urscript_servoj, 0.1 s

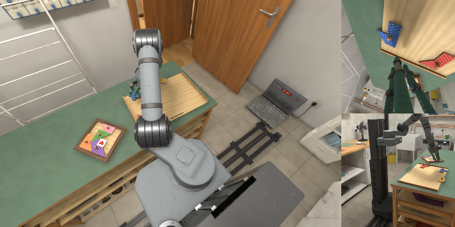R joints -20 50 53 98 38 47 -52, 629 -17 102, 26 42 -87, -47 -73 -50, 29. Torso joints 860. Base. Camera -3 130 840, 45 -30 -84, -56 -83 0
servoj([-0.3529, 0.8734, 0.9230, 1.7020, 0.6666, 0.8184, -0.9068])
rq_move(197)
set_torso([0.860])
set_base([0.000, 0.000, 0.0000])

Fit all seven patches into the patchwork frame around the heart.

servoj([-0.2886, 0.8901, 0.9528, 1.6367, 0.7170, 0.7879, -0.8132])
